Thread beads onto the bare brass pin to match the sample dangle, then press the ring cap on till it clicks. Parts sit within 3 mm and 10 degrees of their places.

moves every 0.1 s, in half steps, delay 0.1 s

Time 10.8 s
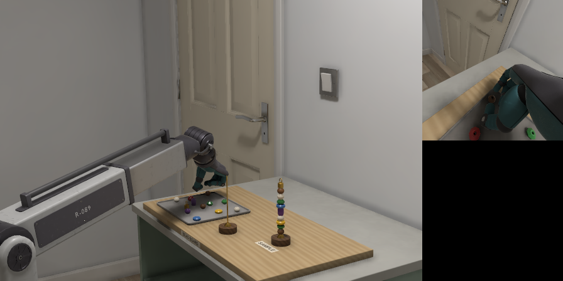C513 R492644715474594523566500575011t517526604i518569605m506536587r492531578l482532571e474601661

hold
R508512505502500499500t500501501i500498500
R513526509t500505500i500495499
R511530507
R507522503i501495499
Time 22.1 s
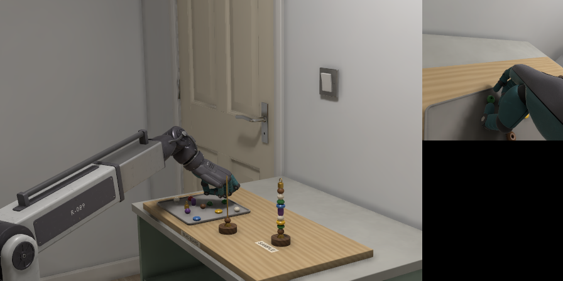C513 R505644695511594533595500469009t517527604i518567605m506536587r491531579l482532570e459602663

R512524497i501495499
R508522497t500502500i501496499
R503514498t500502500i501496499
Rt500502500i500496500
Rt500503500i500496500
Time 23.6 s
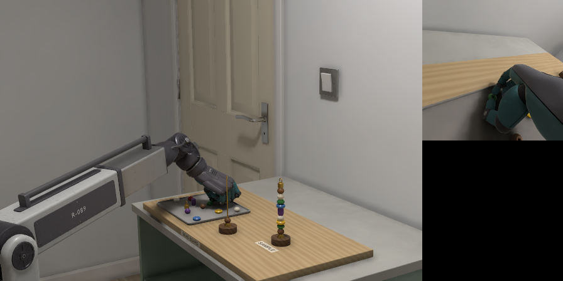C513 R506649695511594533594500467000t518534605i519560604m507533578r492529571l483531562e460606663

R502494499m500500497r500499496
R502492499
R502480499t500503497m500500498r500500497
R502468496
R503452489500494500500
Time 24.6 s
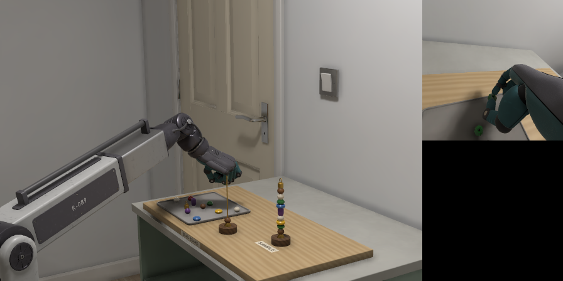C513 R506630689504594534599500489000t518534604i519560604m507532574r492529567l483531559e462590651

R503454456501464502500
R505456455501464502500
R504460450500466500500
R505464447500466500500
R505466445500466500500
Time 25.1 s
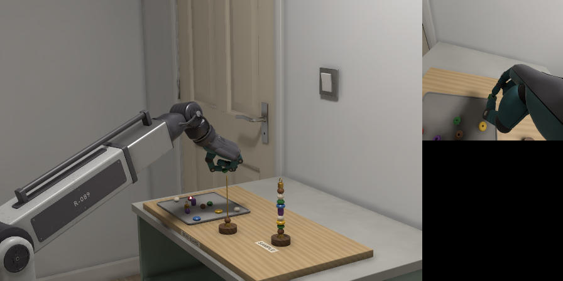C513 R506619676493594533598500521000t518534604i519560604m507532574r492529567l483531559e467581633

R507470444500464500500
R506472442500464500500
R505476440501464502500
R505478440501464502500
R505482440498466501500
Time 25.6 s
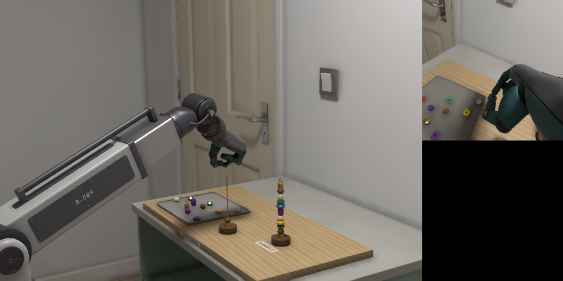C513 R506612661483594530586500551000t518534604i519560604m507532574r492529567l483531559e475576615

R506486437498466501500
R505488436499464503500
R505494436501464502500
R505500440500466500500
R504506450498478501500
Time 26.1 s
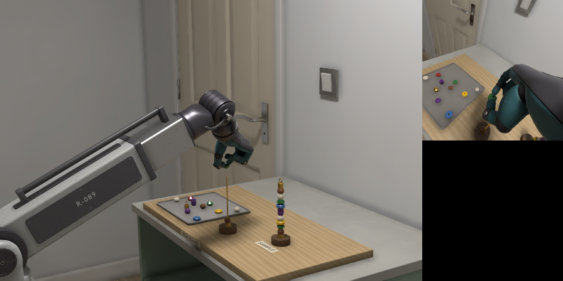C513 R507609645475594523566499575000t518534604i519560604m507532574r492529567l483531559e484574600

R505506464
R503506479
hold
hold
hold
hold
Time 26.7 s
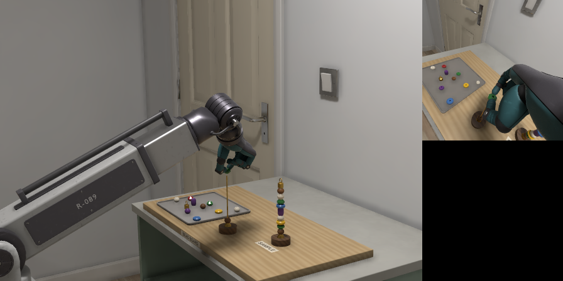C513 R507610640473594521563500578000t518534604i519560604m507532574r492529567l483531559e485574596

R500502500
R499506498
R499508498
R502510499
R503510501
R503514501
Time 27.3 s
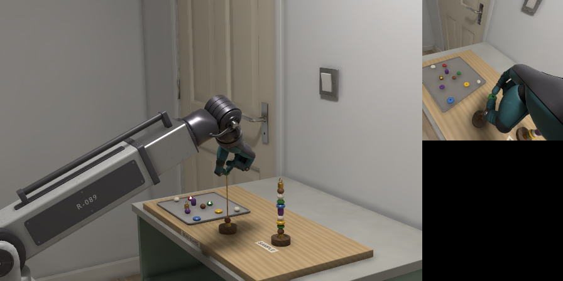C513 R506612640473594521563501578000t518534604i519560604m507532574r492529567l483531559e485576596

R502522499
R502536499
R502560499
R502580499
R502590499
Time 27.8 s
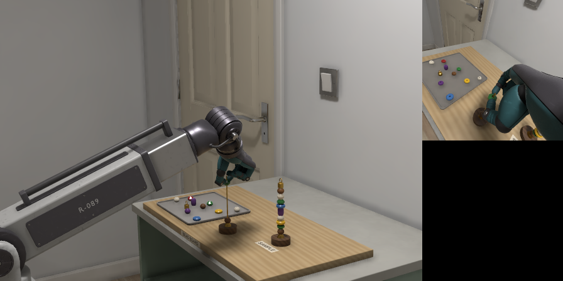C513 R507623640473594521563501578000t518534604i519560604m507532574r492529567l483531559e484587595

R502586499
R502566499
R502542499
R502520499
hold
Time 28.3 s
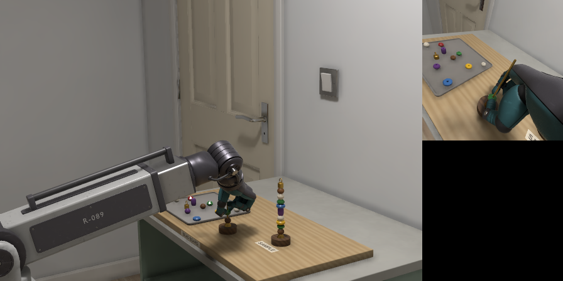C513 R507640640473594521563501578000t518534604i519560604m507532574r492529567l483531559e484599595

hold
R502500499
Rt500502498i500497499
R502502499t500501499i500499499r500500499
Rt500499500i500501500r500500499l501500500
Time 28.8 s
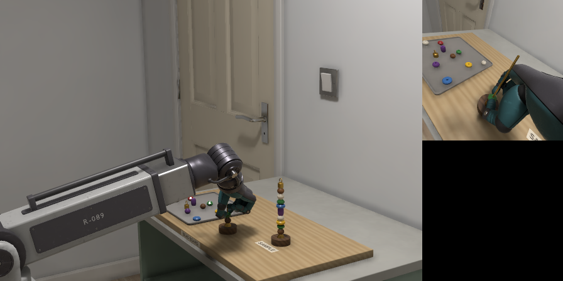C513 R507640640473594521563501578000t518534604i519560604m507532574r492529567l483531559e483599595

Rr499500500l500500499
R502496499t500498500i500501500r499500500l500500501
R502486499i500501500r501500500l500500501
R502474499t500497500i499504501m500501503r500500502l500500502
R502450499t500494501i499507501m500502508r500500503l500501504
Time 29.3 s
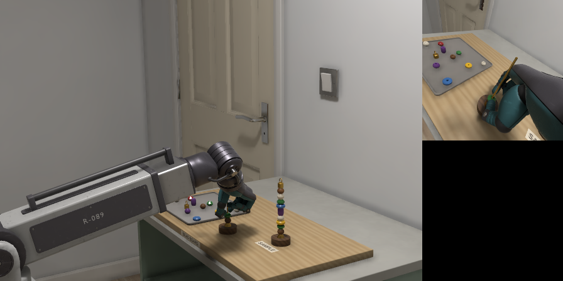C513 R507637640473594521563500578001t518532604i519563605m507533574r492529568l483531560e483597595

R501428502t500492501i499509501m500503509r499500505l500500505
R501410502i499506500m500502507r500501503l500500503
R500406504t499497499m500502505r500501503l500500505
R497418521500508500500m500501504r500501503
R493440545501518502500r500501503l500500504
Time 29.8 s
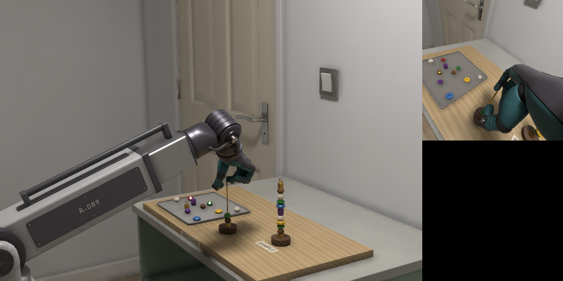C513 R506616642474594521565500576014t517524604i517571605m507536585r492530575l482531566e483579597

R487484570503524501500r499501502l500501502
R484524583502526499500r499501502l500501502
R482550584500528500500l500501502
R483564579500528500500l500501502
R484574569502528499500l500501502
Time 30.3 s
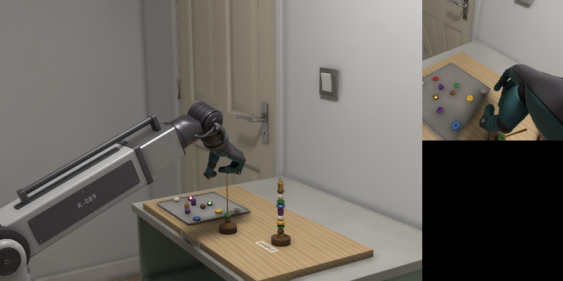C513 R502621662479594527581501559014t517524604i517571605m507536587r491531578l482532569e474583615

R486580561502528499500
R490582549502526499500
R493580538502522499500
R495564522502514499500
R499544510500508500500
